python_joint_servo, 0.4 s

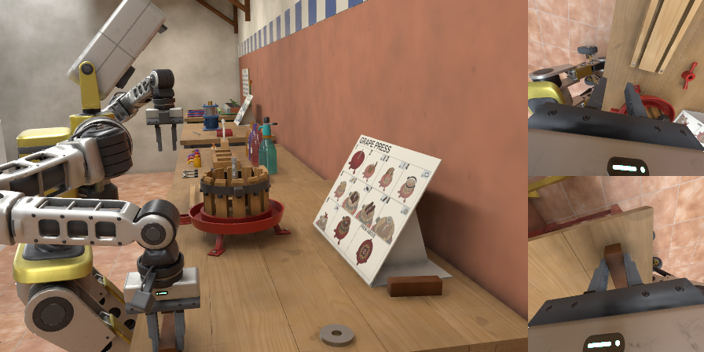R joints 98 142 -105 122 -95 85 -95, 98 -511 28, 2 10 -99, -97 26 1, 27. L joints 109 70 -74 137 -60 107 -31, 259 241 233, 0 0 -100, 97 -24 0, 33. Torso joints 328. Base. Camera -1 -1181 445, 37 90 -22, 92 -39 -3
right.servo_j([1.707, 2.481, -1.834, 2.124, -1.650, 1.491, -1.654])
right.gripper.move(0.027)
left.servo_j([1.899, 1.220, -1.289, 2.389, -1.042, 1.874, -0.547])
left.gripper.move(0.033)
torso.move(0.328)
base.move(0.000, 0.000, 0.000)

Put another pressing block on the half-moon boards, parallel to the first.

right.servo_j([1.719, 2.483, -1.813, 2.131, -1.645, 1.521, -1.648])
right.gripper.move(0.000)
left.servo_j([1.899, 1.221, -1.289, 2.389, -1.042, 1.874, -0.548])
